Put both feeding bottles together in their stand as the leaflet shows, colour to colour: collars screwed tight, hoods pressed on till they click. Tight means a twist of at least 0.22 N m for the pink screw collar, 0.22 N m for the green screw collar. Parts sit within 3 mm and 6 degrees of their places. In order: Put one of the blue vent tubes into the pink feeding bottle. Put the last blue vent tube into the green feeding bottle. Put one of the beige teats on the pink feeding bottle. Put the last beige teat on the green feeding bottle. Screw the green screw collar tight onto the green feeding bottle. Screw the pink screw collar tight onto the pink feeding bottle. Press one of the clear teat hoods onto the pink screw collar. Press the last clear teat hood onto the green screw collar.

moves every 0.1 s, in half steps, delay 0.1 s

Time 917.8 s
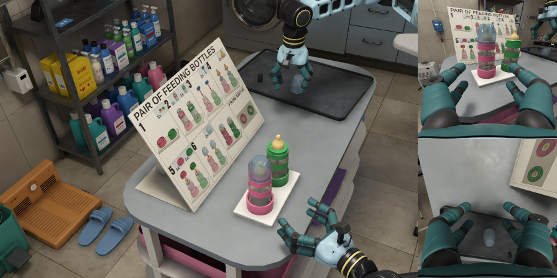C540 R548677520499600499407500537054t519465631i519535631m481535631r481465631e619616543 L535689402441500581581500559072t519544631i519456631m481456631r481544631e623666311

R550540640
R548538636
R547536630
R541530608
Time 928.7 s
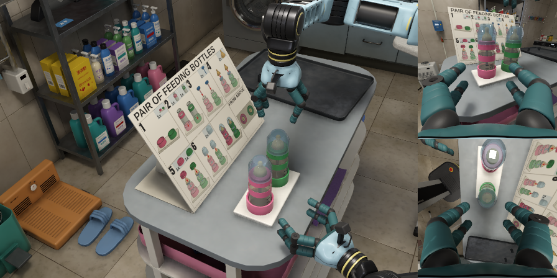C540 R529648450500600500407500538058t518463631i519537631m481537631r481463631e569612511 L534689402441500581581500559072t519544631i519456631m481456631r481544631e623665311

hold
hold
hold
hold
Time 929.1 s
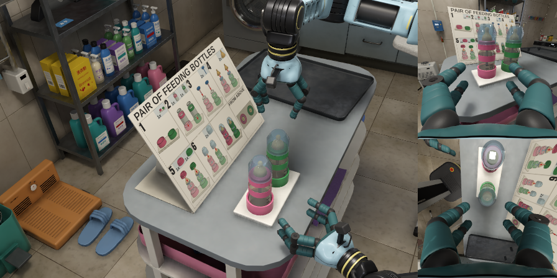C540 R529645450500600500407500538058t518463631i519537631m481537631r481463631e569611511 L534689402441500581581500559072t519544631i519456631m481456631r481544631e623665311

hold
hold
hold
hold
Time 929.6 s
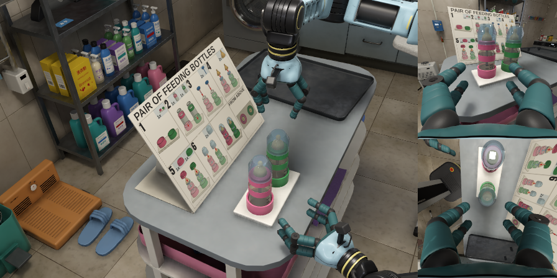C540 R529645450500600500407500538058t518463631i519537631m481537631r481463631e569611511 L534689402441500581581500559072t519544631i519456631m481456631r481544631e623665311

done
